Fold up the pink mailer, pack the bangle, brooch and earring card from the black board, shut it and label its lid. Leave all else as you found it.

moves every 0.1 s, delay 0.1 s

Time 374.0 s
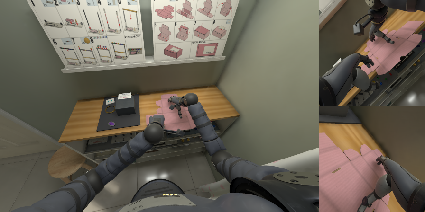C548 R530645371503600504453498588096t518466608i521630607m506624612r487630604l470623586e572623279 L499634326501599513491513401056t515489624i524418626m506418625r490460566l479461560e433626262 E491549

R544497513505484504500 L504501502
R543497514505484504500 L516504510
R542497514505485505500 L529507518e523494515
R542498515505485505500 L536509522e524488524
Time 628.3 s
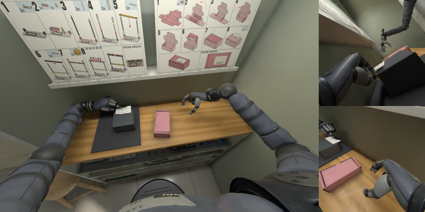C548 R539620352458588477454501589062t515508624i524585625m507586625r490540566l479539559e613596276 L433628358575564514437577487000t516462624i516445625m506456568r490460560l479460554e398601278 E491549

Lm500500497r500499498l500499498
Ll500499499
L500500500i501507497m500499498
L499495500r499499499
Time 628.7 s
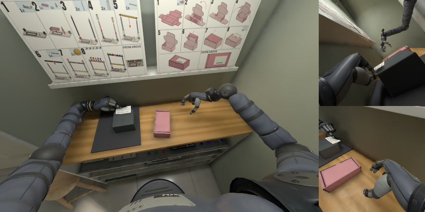C548 R539620352458588477454501589062t515508624i524585625m507586625r490540566l479539559e613596276 L433628358575564514437577487000t516462624i516445626m506456565r490459558l479459552e398601278 E491549

L498490499
L497486499t500496499i501506498r499499499
L497484499e492495498
L497483500t500498499i500501500m500500501r500499500e492494498
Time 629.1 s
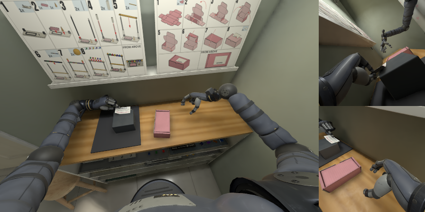C548 R539620352458588477454501589062t515508624i524585625m507586625r490540566l479539559e613596276 L433624358575564514437577487000t515461624i517449624m506455564r490458557l479459552e396600276 E491549

L497483500t500499499m500501502r500500501l500500501
L497482499m500501503r500500502l500501502
L496481499
L495480499i500500501r500500502
